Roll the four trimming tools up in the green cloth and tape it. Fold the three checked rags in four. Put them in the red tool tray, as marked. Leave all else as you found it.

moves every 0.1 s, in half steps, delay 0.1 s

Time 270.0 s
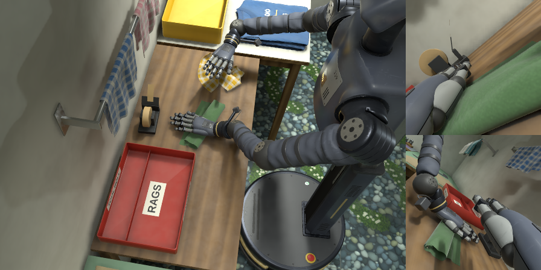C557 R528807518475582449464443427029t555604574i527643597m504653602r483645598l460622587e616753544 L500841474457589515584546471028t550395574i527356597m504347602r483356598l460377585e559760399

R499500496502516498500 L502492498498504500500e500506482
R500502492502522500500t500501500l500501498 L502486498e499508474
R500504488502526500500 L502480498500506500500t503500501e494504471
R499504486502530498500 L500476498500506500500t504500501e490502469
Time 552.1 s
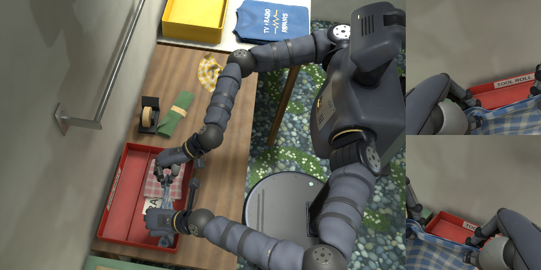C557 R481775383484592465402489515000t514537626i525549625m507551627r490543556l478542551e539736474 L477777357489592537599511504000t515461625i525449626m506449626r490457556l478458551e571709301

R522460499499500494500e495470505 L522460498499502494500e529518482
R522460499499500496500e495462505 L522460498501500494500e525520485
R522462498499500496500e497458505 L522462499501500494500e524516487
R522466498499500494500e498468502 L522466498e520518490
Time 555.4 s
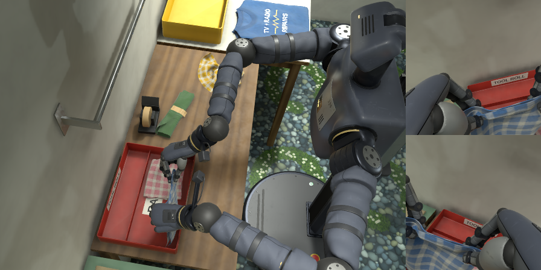C557 R484769384489593464401494515000t514537626i525549625m507551627r490543556l478542551e538728475 L480770357494592538600505503000t515461625i525449626m506449626r490457556l478458551e575716297

R474506503 L472506504500498502500
R476508505 L476506505
R476508505500500502500 L476508505498500502500
R476510505e501500496 L476508503
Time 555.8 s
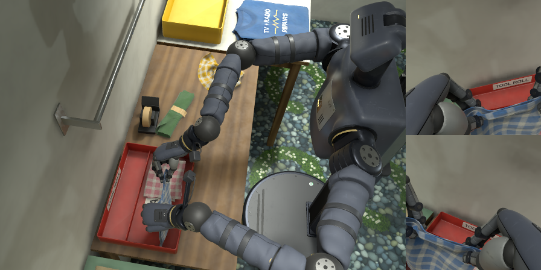C557 R478770384489593464401494515000t514537626i525549625m507551627r490543556l478542551e538730474 L474772358494592538600505504000t515461625i525449626m506449626r490457556l478458551e570716300

R476510503500500502500e500496492 L476510503500500502500
R478510502e503502495 L478510502501500504500
R480512502501500504500 L480512502
R480514504 L480512504499500504500
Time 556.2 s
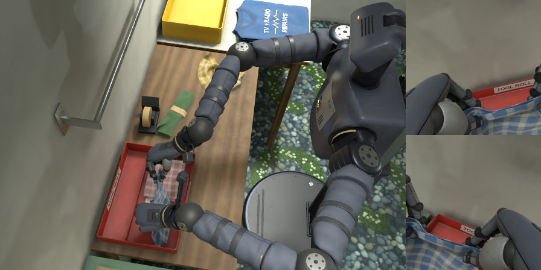C557 R473772385488593464401493515000t514537626i525549625m507551627r490543556l478542551e538730472 L469774359492592538600507503000t515461625i525449626m506449626r490457556l478458551e565715303

R481516506501500504500 L482518504
R482514504499500504500 L482514504501500504500
R486514503 L486514503
R492510502500500502500 L490510502
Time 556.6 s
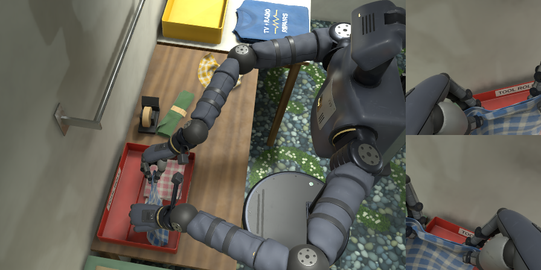C557 R469775386486592465402490515000t514537626i525549625m507551627r490543556l478542551e539732471 L465777359490592538600509503000t515461625i525449626m506449626r490457556l478458551e563716304

R496506501 L494504501500500502500
R498502500 L498502500
hold
hold
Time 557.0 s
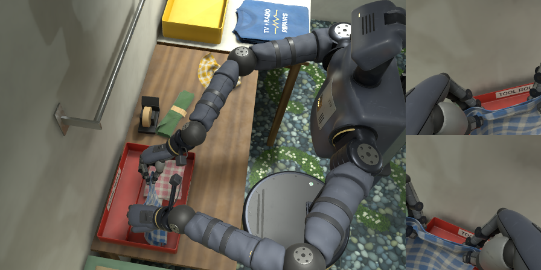C557 R468777386485592465402490515000t514537626i525549625m507551627r490543556l478542551e539733470 L464779360489592538599510503000t515461625i525449626m506449626r490457556l478458551e561716305

hold
hold
hold
R498502500 L498502500
R496506501498498502500 L494506501498500502500
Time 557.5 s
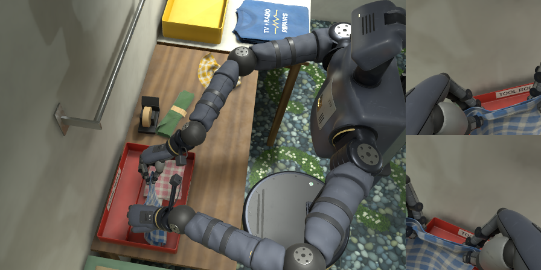C557 R468777386485592465402490515000t514537626i525549625m507551627r490543556l478542551e539733470 L464779360489592538599510503000t515461625i525449626m506449626r490457556l478458551e561716305

R492514500499496504500 L490512500499502504500
R486520503499496506500 L486516501499504506500
R482524502498494509500 L482522500500504508500
R482528502498494509500 L482526500500504508500
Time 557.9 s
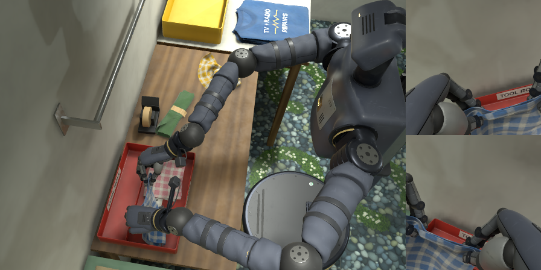C557 R465781386482591463402485512000t514537626i525549625m507551627r490543556l478542551e539736471 L460782360486592538599515501000t515461625i525449626m506449626r490457556l478458551e559718306

R482530502498494509500 L484528499500506508500
R484532501498494509500 L485530499500506508500
R488532500498492511500 L487532499498504511500
R490532500498492511500 L488530500500502510500
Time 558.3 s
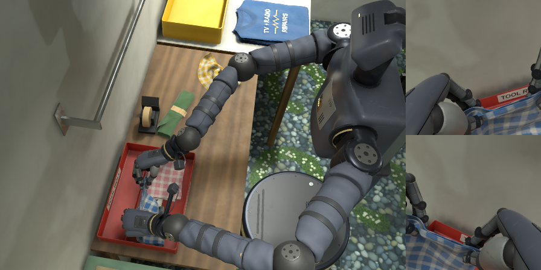C557 R461787386479590461402480508000t514537626i525549625m507551627r490543556l478542551e540739470 L457788359482591538598520498000t515461625i525449626m506449626r490457556l478458551e557720308

R490532500499494513500 L490532500500500512500
R490534500500494512500e509536494 L489534498500500512500
R491534498500494512500 L493534497500500512500
R494534499500494512500 L493534497500500512500
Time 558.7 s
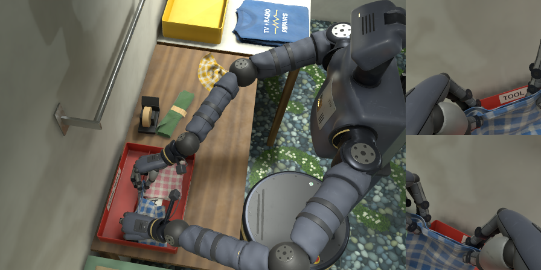C557 R459794386473588460404472503000t514537626i525549625m507551627r490543556l478542551e541745470 L455795360475589538596528497000t515461625i525449626m506449626r490457556l478458551e556726309

R498534498500496510500 L499534494500500510500
R504532499500498508500 L504532497500500508500
R510530498499500506500 L509530496499500506500
R516532497499500504500 L515532495501500504500
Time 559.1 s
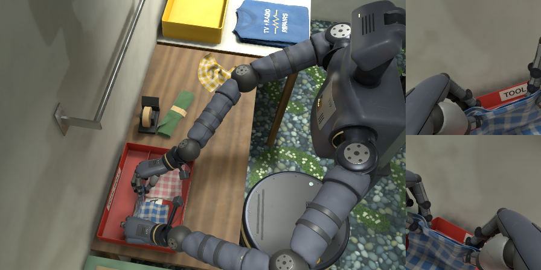C557 R459801385468586459406465500000t514537626i525549625m507551627r490543556l478542551e543751469 L455802359469587538594534497000t515461625i525449626m506449626r490457556l478458551e558737308

R520530496501500504500 L517530494501500504500
R522530496 L522530496501500504500
R520530496500500502500 L522528496
R516530497 L520528496
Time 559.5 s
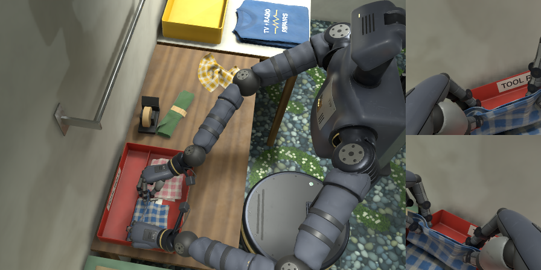C557 R463808384466585459407463500000t514537626i525549625m507551627r490543556l478542551e546756469 L459809358467586538593537497000t515461625i525449626m506449626r490457556l478458551e563746307

R514528497500500498500e513524495 L518528496
R514528497 L520528498500500498500
R514528497500500498500 L522528496499500496500
R514526497500500498500 L522526496
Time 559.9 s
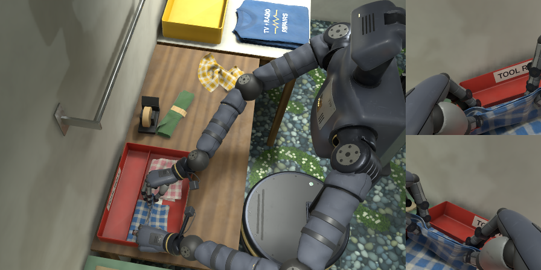C557 R466814383467585459407464501000t514537626i525549625m507551627r490543556l478542551e549762467 L463815357468587538593536497000t515461625i525449626m506449626r490457556l478458551e567751306

R514526497 L520524496500500498500
R509522496500500498500 L516522497500500498500
R507514496 L512514498
R504508499 L508508498
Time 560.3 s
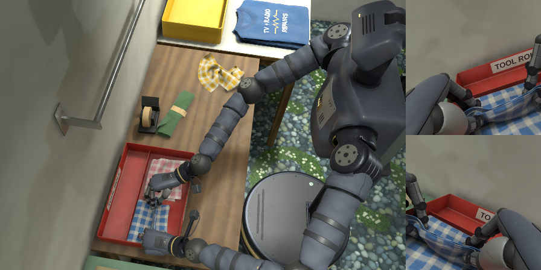C557 R468819382468585459406465501000t514537626i525549625m507551627r490543556l478542551e550764466 L466820356469587538594535497000t515461625i525449626m506449626r490457556l478458551e570753306

L504504501
hold
hold
hold
R502500500502500498500t502517494i497494497m499492495r500500501 L502500500500500498500t501486495i497506498m500505497
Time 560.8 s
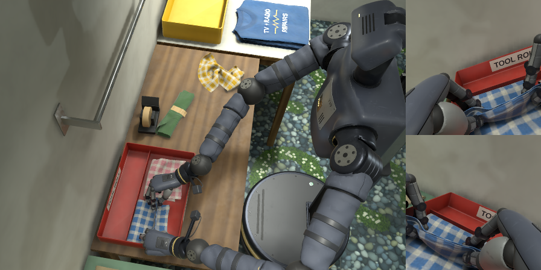C557 R468820382468585459406465501000t514537626i525549625m507551627r490543556l478542551e551765466 L467820356469587538594535497000t515461625i525449626m506449626r490457556l478458551e570754306

Rt501512496i498498499m499496497r500499502l500499501 Lt501492497i498502499m500502498r500501502l501501503
R502498500500498498500t501501498i500508501m499506498r500499505l500499504 L502498498500500498500t501502499i499494500m501494500r500501505l501503505
R502498502500498498500t501504499i500506501m499502499r500498505l501498505 L502498500501500496500t500501500i500496500m500496500r500502506l500502504
R502498502499500496500t502496498i500515500m500510499r500499504 L502498500t500508500i500489500m500490500
